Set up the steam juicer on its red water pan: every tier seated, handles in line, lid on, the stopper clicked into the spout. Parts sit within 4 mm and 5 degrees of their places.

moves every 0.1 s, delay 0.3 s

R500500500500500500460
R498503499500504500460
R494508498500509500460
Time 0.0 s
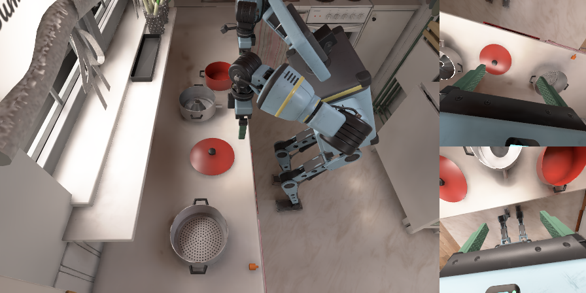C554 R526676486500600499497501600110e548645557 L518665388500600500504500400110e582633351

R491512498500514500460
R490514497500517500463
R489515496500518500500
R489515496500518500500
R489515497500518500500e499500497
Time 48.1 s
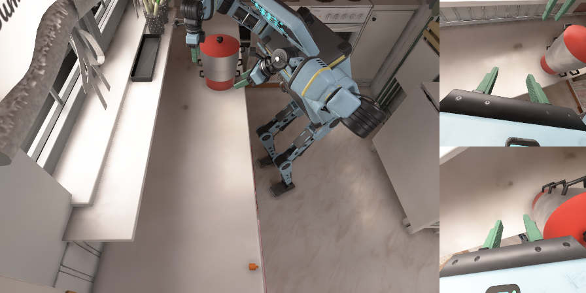C554 R474680499500600497513503599044e504648567 L520671447437571531544500590060e607645373

B514534521
B515535522
B515536523
B515536523
B515535522
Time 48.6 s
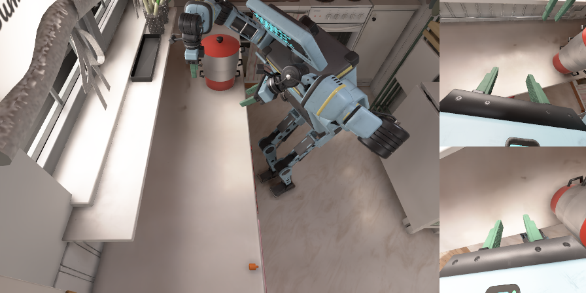C554 R474680467500600498505502600044e499648535 L525671419435571526536500593060e619645351

B515534521
B513531520
B512528518
B511524516
B509520513
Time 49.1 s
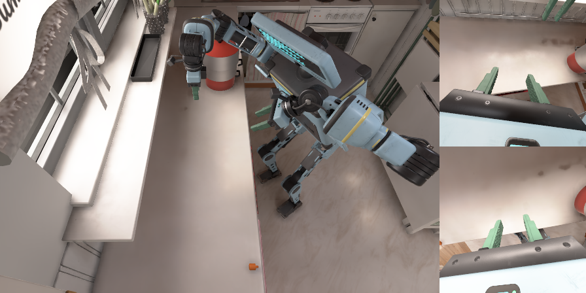C554 R478680437500600498497502600044e497648509 L532671393433571521529500596060e629645334

B507516510
B505511507
B502506503
B501503502
B504505504
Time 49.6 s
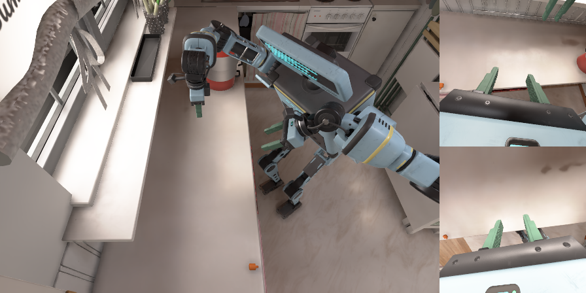C554 R481680415500600498492502600044e497648489 L538672374432571517523499597060e639645322

B509510508
B514517513
B518523518
B521528521
B524531523
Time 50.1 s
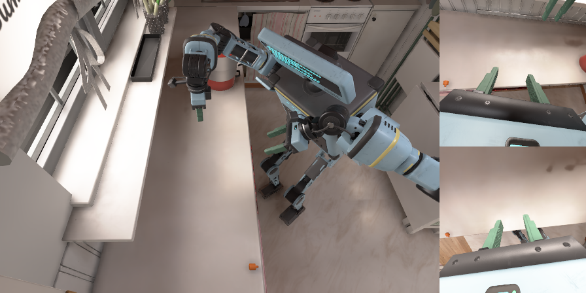C554 R482680410500600497490503599044e496648483 L539671370431571515522500598060e641645318

B526533525
B527535527
B527536528
B527535527
B526534526
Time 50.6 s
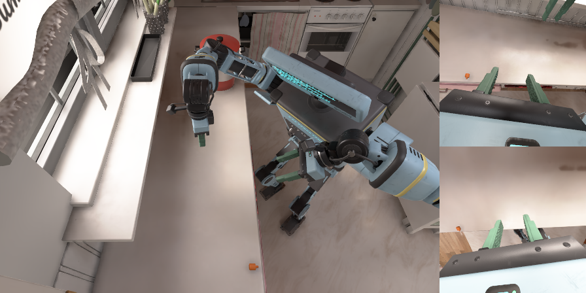C554 R485680379501600498482502598044e493648453 L545671344430571510514500599060e651645301

B525532524
B522528522
B519524519
B515520515
B511514511
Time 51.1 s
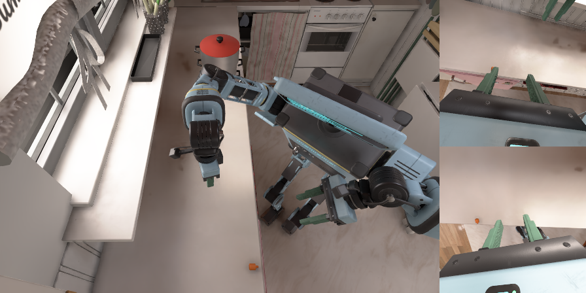C554 R492680341501600498472502596044e493648416 L556671312430571503503499600060e665645281

B507508507
hold
hold
hold
hold
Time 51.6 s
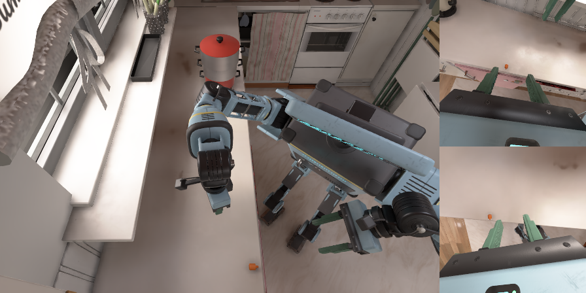C554 R498680321501600498467502594044e494648397 L563672296430571499498499600060e674645271

hold
hold
hold
R501502499500500499503
R506513493501502495500
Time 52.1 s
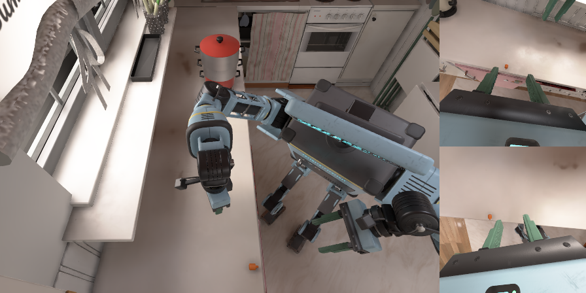C554 R498680322501600498467502594044e494648397 L563671297430571499498500600060e673645271

R511525487502504491500
R515535482503505487500
R518539478503506484500
R518542477503507483500
R518541478503507484500e499527479
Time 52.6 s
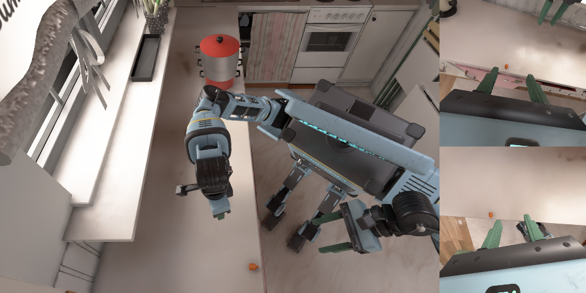C554 R500686319508600499470503595047e493651394 L563671297430571499498500600060e674645271

R518541478503506484500e501528478
R519541477503506484500e502533478
R519540477503507483500e504533477
R518539477503507484500e506534479
R517538478503506485500e509537480
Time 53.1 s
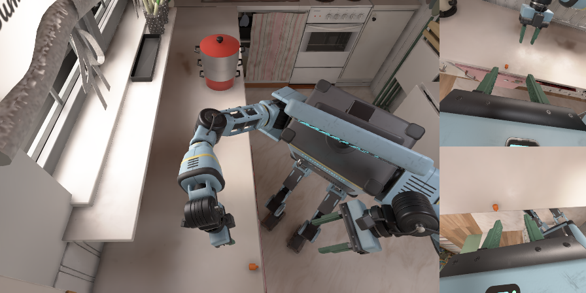C554 R510708307538592503483504598047e492666382 L563671297430571499498500600060e673645271

R517537479502506485500e511535479
R514530482502505487500
R510522488502504491500
R505511494501502496500
R501503498
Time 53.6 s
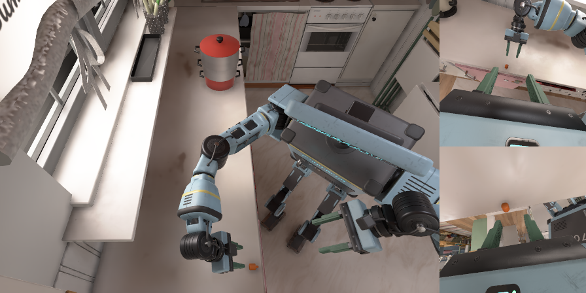C554 R519729294565576501496502600047e496686369 L563671297430571499498500600060e673645271

R500500500
hold
R501502500
R509510500
R516518500
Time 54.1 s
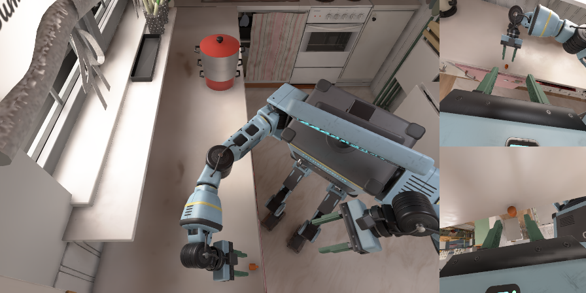C554 R522735290571570500499500600047e500692365 L563671297430571499498500600060e674645271

R518520500
R517516500499500499500
R510509501
R503502500
hold
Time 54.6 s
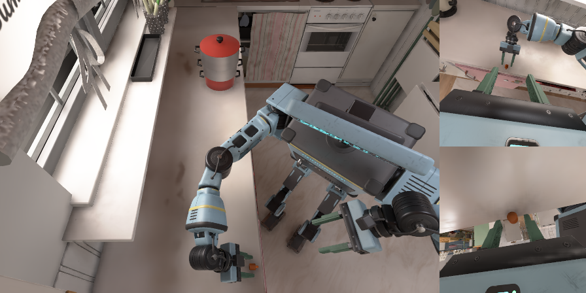C554 R529742290571570500499500600047e499694366 L563671297430571499498500600060e674645271

R500500500
R500500500500500500460
R500500500500500500460
R500500500500500500462
hold
R500498500
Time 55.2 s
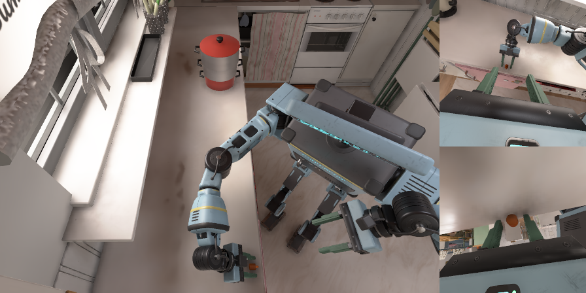C554 R530744290572570500499501600038e499696367 L563671297430571499498500600060e674645271

R500486500
R499472500500501500500
R497463500500502500500
R494459501500504500500
R487456503500508500500
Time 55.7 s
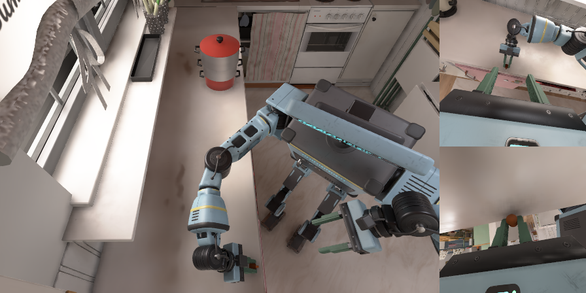C554 R530740290572570500499501600020e498693367 L563671297430571499498500600060e674645271

R482454504500512500500e487472519
R479452505500515500500
R479452505500515500500
R480452505500515500500
R481452506500514500500
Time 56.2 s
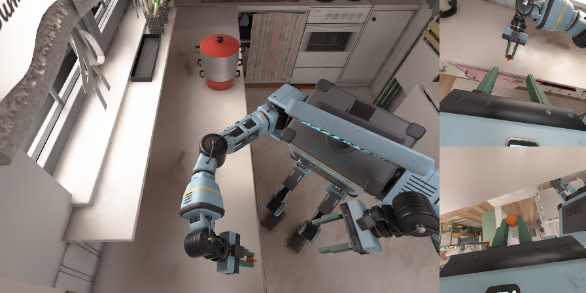C554 R525718292571570491512501599020e494682373 L563671297430571499498500600060e674645271

R482452506500515500500
R485451507500515500500e499471520
R491451507500515500500e501471520
R497453507500515500500
R501461504500512500500
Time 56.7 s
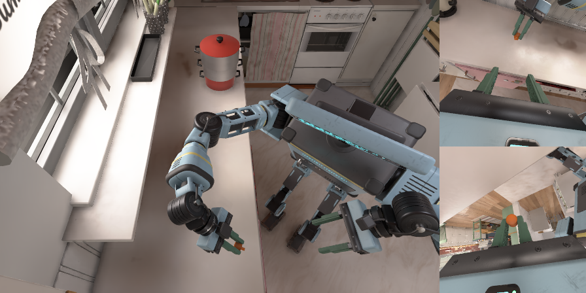C554 R514691295565570471540501592020e489669386 L563671297430571499498500600060e674645271

R502472502500509500500
R502486500
R500495500
hold
hold
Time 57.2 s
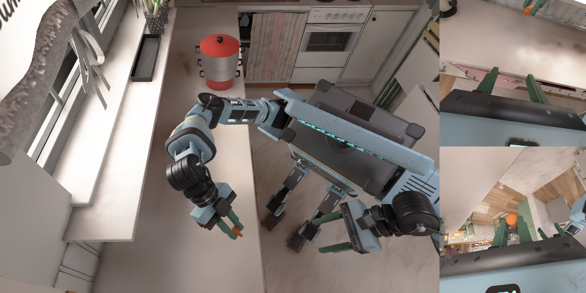C554 R513668298556570456561500579020e490656394 L563671297430571499498500600060e674645271

B500500499
B499497493
B496493482
B493488469
B491483457
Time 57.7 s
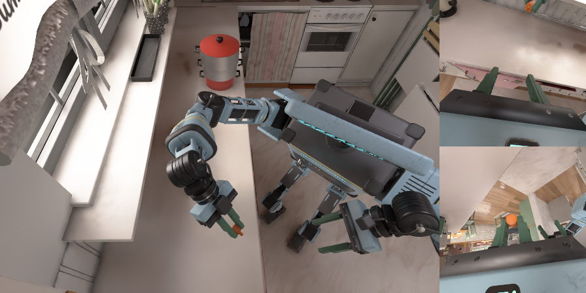C554 R512667298556570456561501579020e490656394 L563671297430571499498500600060e673645271

B489479446
B487476437
B485474431
R501500501 B484472427
B484472426
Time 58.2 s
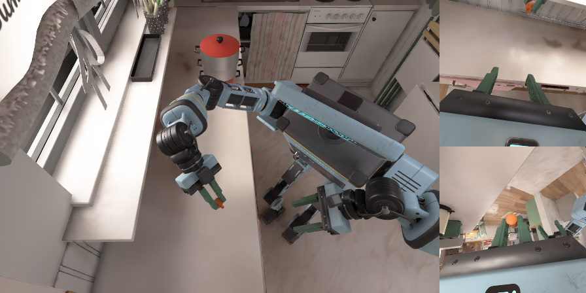C554 R498667321550570449571501570020e489656419 L548671313430571508511499599060e654645273

B484473426
B485474431
B487476436
B488478442
B490482452
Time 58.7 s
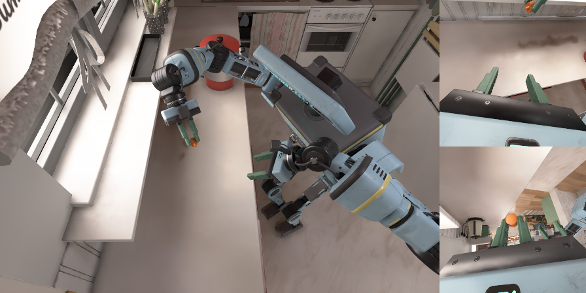C554 R478667375534570437588501548020e497656472 L524671353435571527538500592060e615645285

B492486463
B495491475
B498496488
B500497493
B501494487
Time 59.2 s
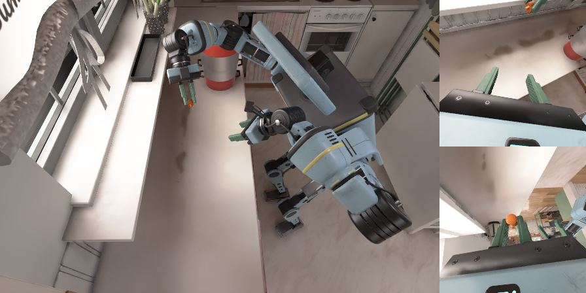C554 R474667416520570431596501529020e512656507 L514671386442571540556500583060e589645300

B502489474
B503483460
B503478448
B503474440
B504471434
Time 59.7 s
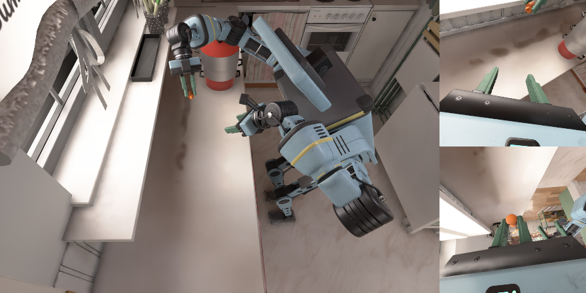C554 R473667431515570430598501521020e518656522 L510671398445571545563499578060e575645309

B504470429
B503469427
B503468426
B504469428
B504472432
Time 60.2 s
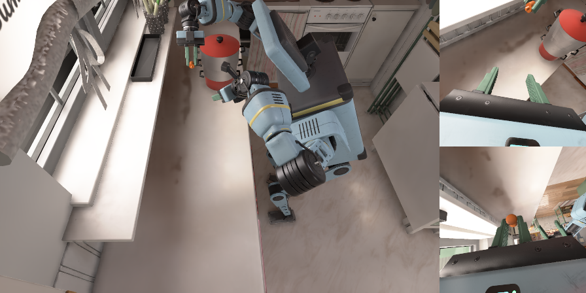C554 R472667476499570428600501499020e535656552 L501671435456571555578500562060e548645332

R500500499 B503475439
B503478449
B502482459
B502487470
B501493482
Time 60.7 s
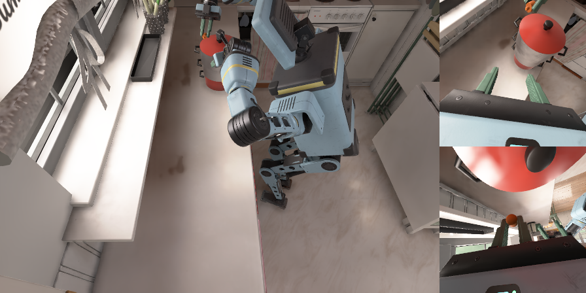C554 R484668529480570431596501473020e565656586 L502672482473571565592500539060e520645370

hold
hold
hold
hold
hold
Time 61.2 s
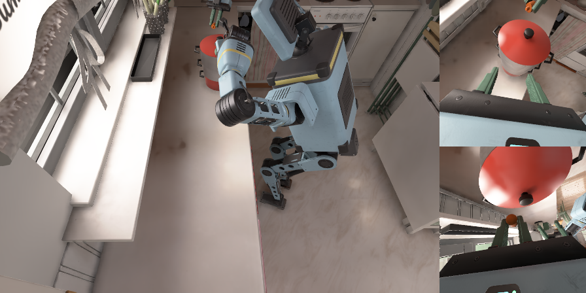C554 R493667548474570433593501464020e579656596 L505671499479571567595500530060e512645385

R502501515500498500500 L496514504501502501484
R503503529500496500500 L492529507502505501500
R503508540500494500500 L489540510503506501500
R504513544500493500500 L488546511504507502500
R505520544500493500500 L490548511505508502500
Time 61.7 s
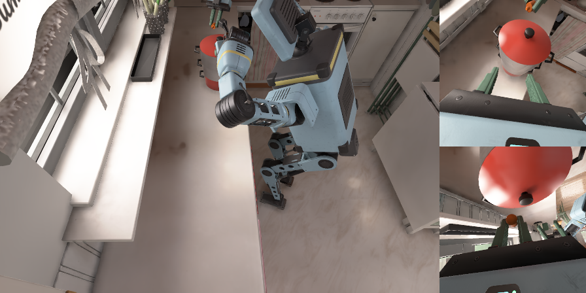C554 R493667551475570433594501466020e578657597 L504676499480570568596500528045e510648385

R505527540500493500500 L493548511505508501500
R505535533500493500500 L496549512504507502500e484524507
R505540527500492500500 L498549513504507502500e484524511
R505544519500492500500 L503546514504508502500e485523513
R505548512501493500500 L506543514504507501500e485526514
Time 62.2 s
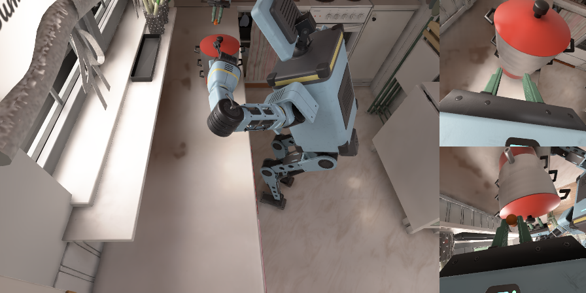C554 R495676572482570430597502477020e577664599 L499698505488565575599500516044e504658386

R506548506501493500500 L507535512503505501500e487525512
R506549502500493500500 L507525510502504501500
R504547497500494500500e501519504 L504512505
R504544495500494500500e500516502 L501504501
R504536494500495500500
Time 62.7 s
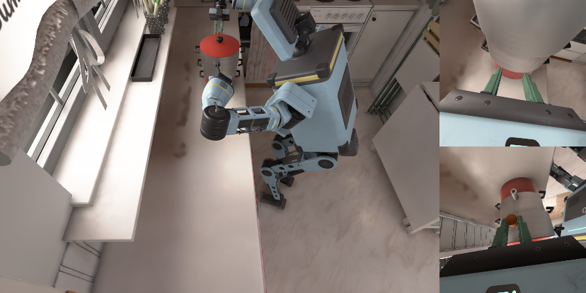C554 R498701582492570429600502491020e576676602 L501723512496559581600503503044e495671393

R503526495500497500500
R501514498500498501500
hold
hold
hold
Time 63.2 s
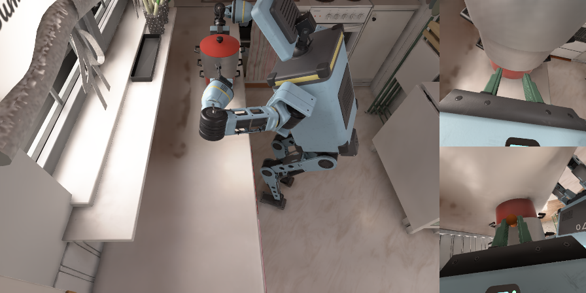C554 R500723579499570428600502501020e576685604 L502726514497558581600503501044e494674395

hold
R500500499
hold
L499500500
hold
L500500500
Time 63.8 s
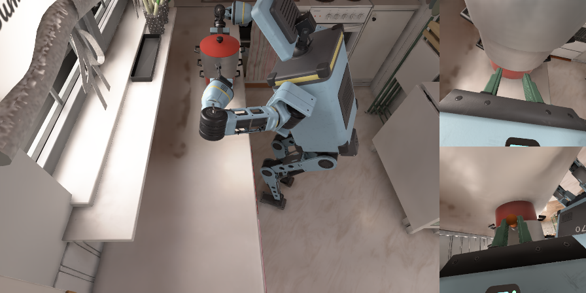C554 R500724579499570428600503501020e576686604 L502726514497558581600503501044e494674395

hold
R499500499
R499500496 L500500503
R498499493501500499500 L499499506501501500500
R499499493 L499499508
R499500494 L499499506
R500500495 L500500504
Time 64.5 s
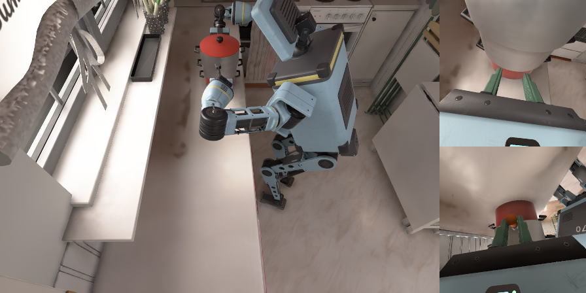C554 R500724578499570429600502501020e576686603 L502726515497558581600503501044e494673396

R500500495
R500500497
hold
hold
hold
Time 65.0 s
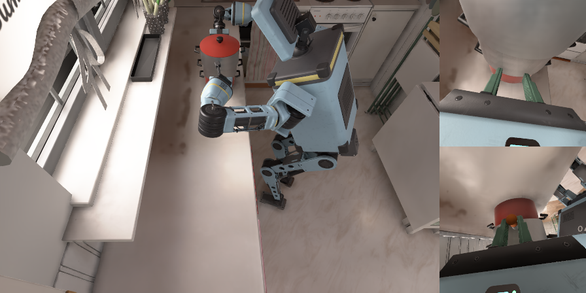C554 R499724575500570429600502501020e576686604 L502725517498558582600503500044e493673398

R500500498
R500500495
R500501493 L500501502
R500502491 L500502505
R500502489 L500502507
R500503487 L500501510
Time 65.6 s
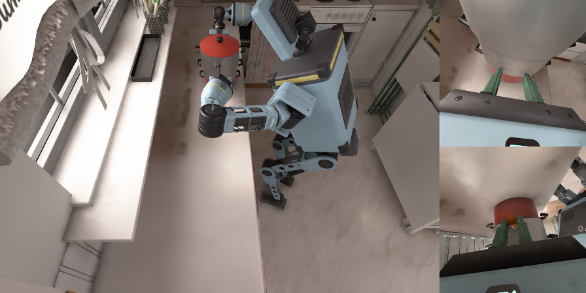C554 R499724574500570429600502501020e576686604 L502725517498558582600503500044e493673398

R500504486
R500504487498499500500
hold
hold
R500502491 L500497506
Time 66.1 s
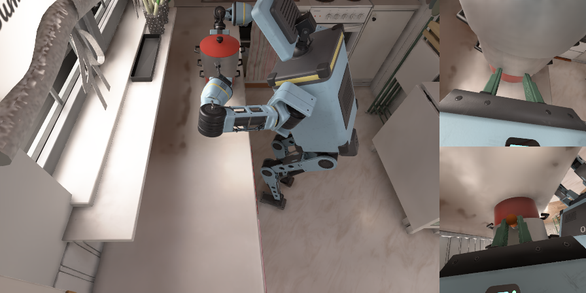C554 R499724573498572430600502500020e577685604 L501727517498559581600503501045e493673399

R500501494 L500496502
R500500498 L501497499
R500500500 L501499496
R499500501 Le501503496
hold
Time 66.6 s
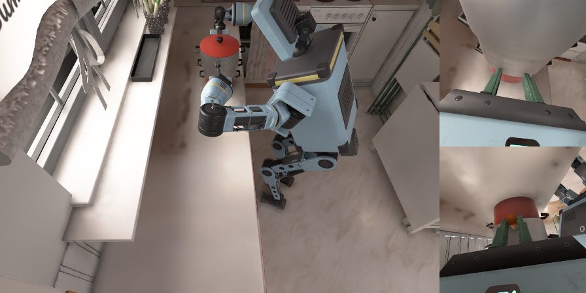C554 R499724573499571429600502501020e577686604 L501726517498558581600503501044e493672398

L500500500
R500500501
hold
hold
R500500501500500500526 L500500500
